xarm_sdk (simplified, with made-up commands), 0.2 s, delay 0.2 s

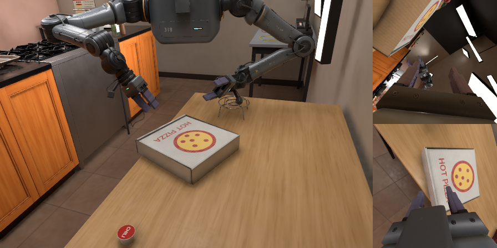R 428 -109 145, 1 56 -83, 55 69 47, 56. L 319 124 165, 82 -56 12, 24 52 82, 74. Base. Camera 1333 128 563, -87 -10 -48, -9 100 -5
right.set_servo_cartesian([428.2, -109.0, 145.1, 150.4, -17.5, 150.8])
right.set_gripper_position(507)
left.set_servo_cartesian([318.9, 124.3, 164.7, 81.9, 34.2, 51.1])
left.set_gripper_position(667)
base.move(0.0, 0.0, 0.0)

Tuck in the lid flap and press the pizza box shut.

finish()
